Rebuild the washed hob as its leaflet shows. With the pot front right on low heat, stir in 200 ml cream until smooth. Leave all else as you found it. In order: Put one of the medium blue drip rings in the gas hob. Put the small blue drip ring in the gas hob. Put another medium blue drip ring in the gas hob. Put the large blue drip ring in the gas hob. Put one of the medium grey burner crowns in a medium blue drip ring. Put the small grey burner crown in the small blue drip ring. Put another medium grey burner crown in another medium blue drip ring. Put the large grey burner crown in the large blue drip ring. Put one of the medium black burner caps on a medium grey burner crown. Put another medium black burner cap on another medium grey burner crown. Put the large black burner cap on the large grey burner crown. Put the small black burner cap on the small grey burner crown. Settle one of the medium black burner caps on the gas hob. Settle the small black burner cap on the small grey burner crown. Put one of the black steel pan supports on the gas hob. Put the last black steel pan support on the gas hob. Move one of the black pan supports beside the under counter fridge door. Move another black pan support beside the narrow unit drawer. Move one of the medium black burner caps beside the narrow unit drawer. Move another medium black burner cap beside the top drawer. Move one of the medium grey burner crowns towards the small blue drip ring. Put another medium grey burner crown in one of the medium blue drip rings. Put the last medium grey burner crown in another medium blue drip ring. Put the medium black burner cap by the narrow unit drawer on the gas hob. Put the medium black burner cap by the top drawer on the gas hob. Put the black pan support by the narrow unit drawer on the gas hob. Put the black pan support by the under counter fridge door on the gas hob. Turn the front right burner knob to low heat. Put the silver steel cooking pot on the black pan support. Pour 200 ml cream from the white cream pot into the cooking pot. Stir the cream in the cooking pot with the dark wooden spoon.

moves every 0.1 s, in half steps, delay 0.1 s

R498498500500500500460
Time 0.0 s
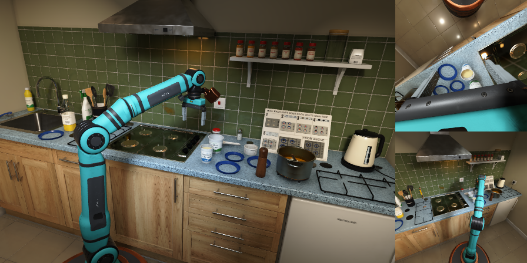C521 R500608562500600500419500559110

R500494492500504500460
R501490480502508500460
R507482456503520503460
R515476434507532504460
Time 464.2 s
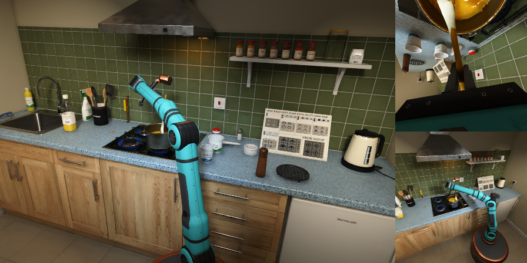C521 R455611637567568529454506589013

R479496575525506508500
R534488579527504490500
R575482564524500477500
R595482526512498468500
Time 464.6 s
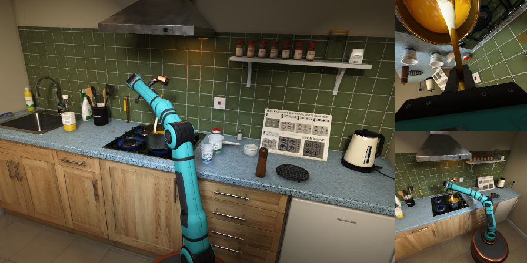C521 R449611647563570534457494590013

R592484486498498468500
R561490445483498477500
R522496419475498492500
R470504416473498510500
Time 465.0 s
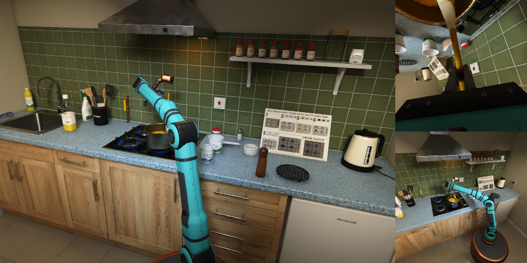C521 R463609649572559536456499590013

R431508431480500524500
R414510472491502529500
R419508511504504526500
R456502543513504516500
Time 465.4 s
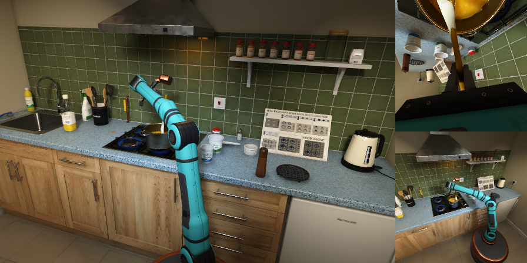C521 R456610638567568530455506589013

R496494557518502502500
R531488549518502492500
R549486535514500485500
R558486515507500481500
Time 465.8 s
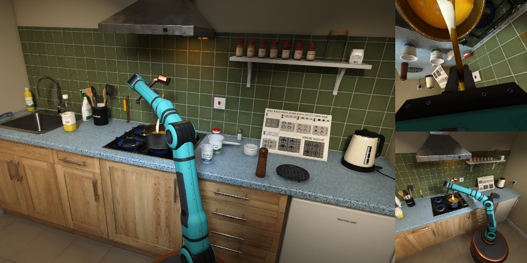C521 R452611646564569533456497590013

R559488494501498480500
R547494469492498483500
R526498445484498492500
R484504434480498505500
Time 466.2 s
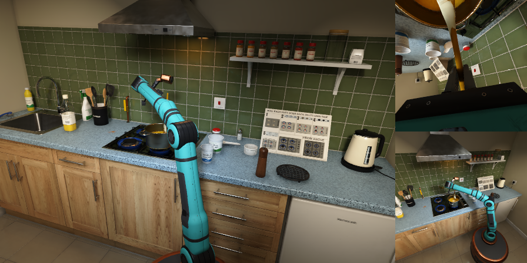C521 R461609647571561535456500590013

R444508436481500518500
R415512468491502527500
R410510504501504529500
R438504548515504520500
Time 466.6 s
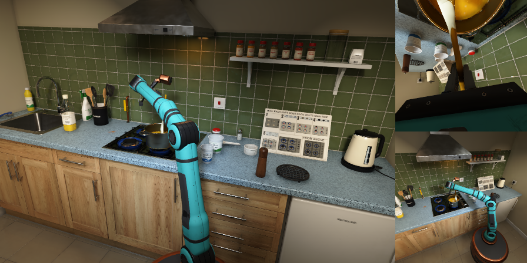C521 R455610638567568529455506589013

R479496575525504508500
R532488578527502490500
R573482564522502477500
R595482526512500470500
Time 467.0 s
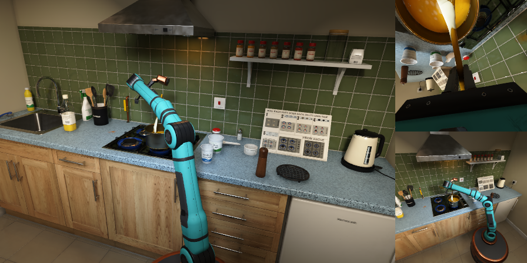C521 R449611647563570535457494590013

R594484487498498468500
R564490444485496480500
R523496417475496492500
R468506414473498510500
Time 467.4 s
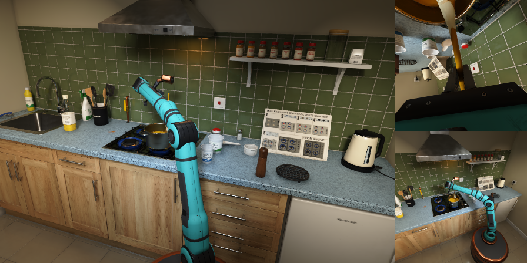C521 R463609649572559536456499590013

R427510428478500523500
R405512468488502530500
R405510501500504531500
R432508516504504524500
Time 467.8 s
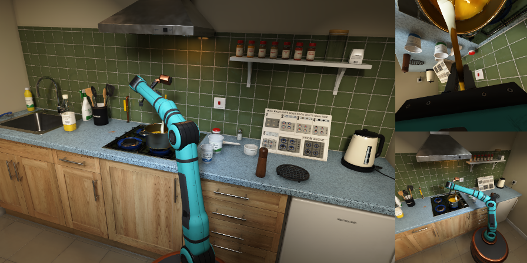C521 R455611637567568529454506589013

R462502513
hold
R497496497
hold
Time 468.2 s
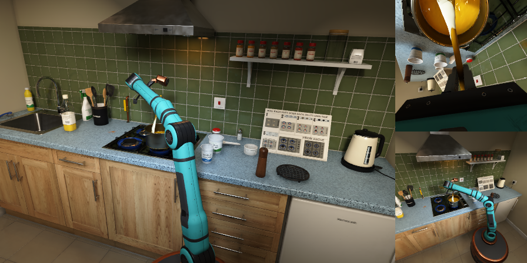C521 R447612640560574530456500590013

hold
hold
hold
hold
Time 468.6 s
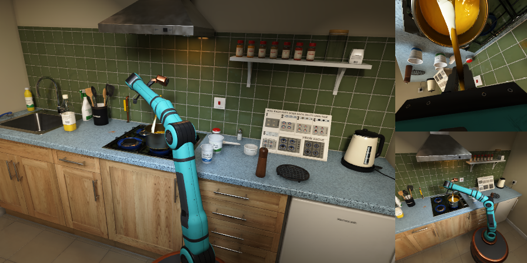C521 R447612640560574530455500590013

hold
R507494531511502499500
R518490560522504495500
R547486576527504484500
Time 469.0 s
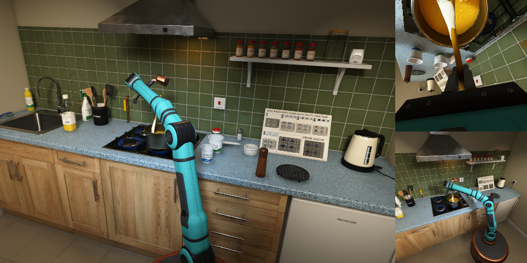C521 R447612640560574530456499590013

R577484565523502475500
R596482526512500468500
R594484487498498468500
R564490444485496478500
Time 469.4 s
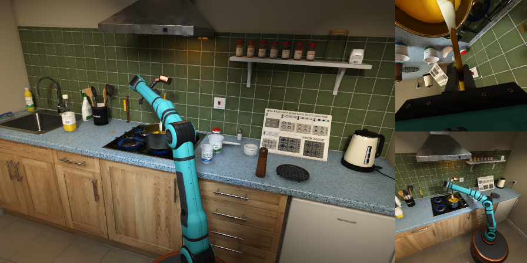C521 R456610652568563537457493590013

R523496417475496492500
R468506414473498510500
R427510428478500523500
R405514468488502530500
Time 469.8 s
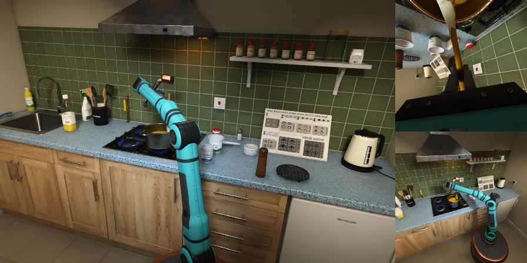C521 R463609641572561533455506589013

R405510507502504532500
R438504548515506522500
R479496575525506508500
R534488579527504490500
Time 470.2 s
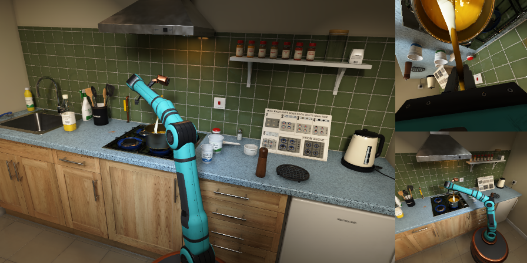C521 R449611640562572530456501590013

R573482564522502477500
R595482526512498470500
R592484486498496468500
R563490446485496478500
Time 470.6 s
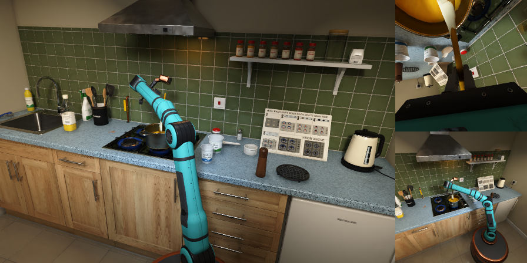C521 R456610651568563537457494590013

R522496419475498492500
R470506416473500510500
R431510431478500523500
R414510472491502529500
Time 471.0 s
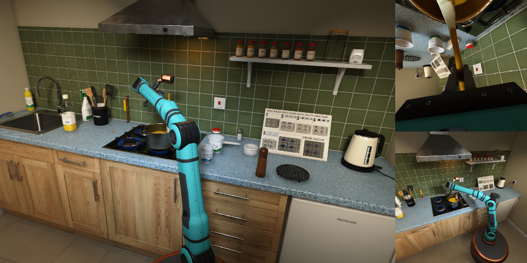C521 R463609642572561532455506589013

R419506511503504528500
R456500543515504516500
R496494557520504503500
R531488549519502490500
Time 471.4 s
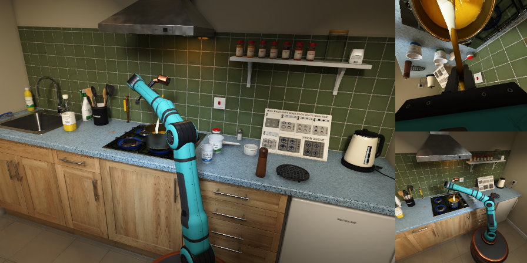C521 R450611641563571530456501590013

R549486535514500485500
R558488515507498481500
R559488494499498479500
R545494468492498483500
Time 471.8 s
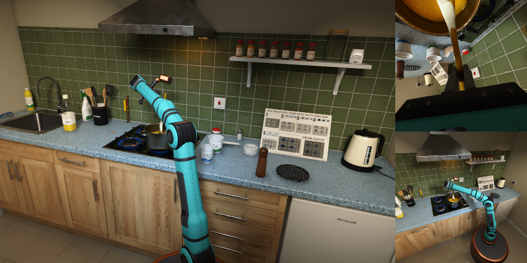C521 R456610648568565535456497590013

R524498446484498492500
R484504434480498505500
R444508434481500518500
R416512466489502526500
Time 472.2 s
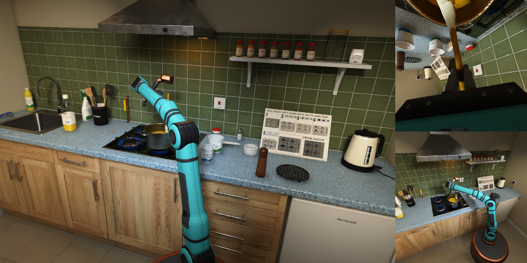C521 R461610642571563532455505589013

R410510504501504529500
R438504548515504520500
R479496575525504508500
R532488578527504490500
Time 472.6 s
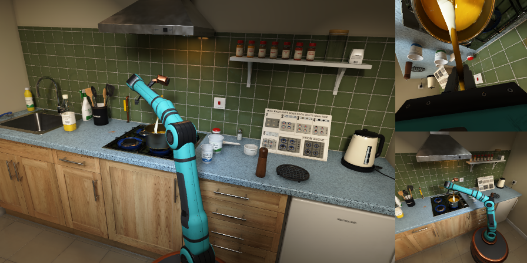C521 R449611640562572530456501590013

R575482564522502477500
R596482526512500470500
R594484487498498468500
R562490443485496480500
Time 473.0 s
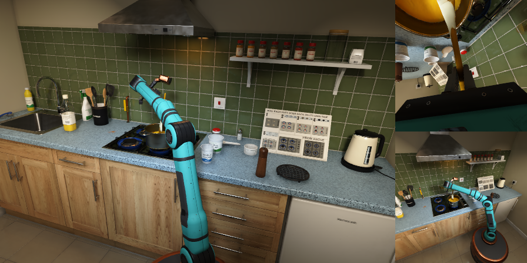C521 R456610652568563537457494590013

R522496419475496492500
R468506414473498510500
R429510429478500523500
R405512466488502530500
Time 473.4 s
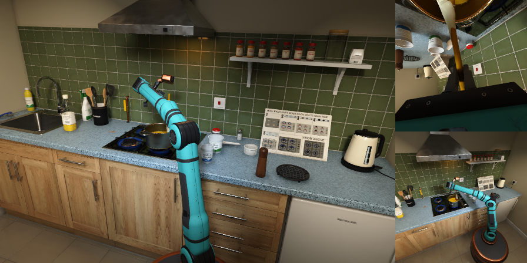C521 R463609642572561533455506589013

R405510501500504531500
R430506515504504524500
R462502513
hold
